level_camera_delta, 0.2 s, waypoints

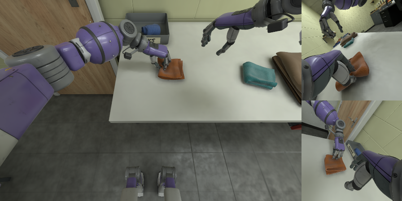R 228 290 379, -6 100 6, -71 -9 70, 47, tips 15 16 124, 21 78 125, 4 78 125, -12 78 122. L 59 429 411, 28 96 0, -96 28 4, 5, tips 14 -33 124, 22 -52 125, 5 -54 124, -13 -49 122. Base. Head 0 62. Camera 1252, 0 88 47, 100 0 0

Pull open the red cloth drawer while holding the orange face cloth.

R500500500500500500499t500500500i500501500m500500500r500500500 L500498500499500501495t506462482i496524488m500511495r500502499 B500500500
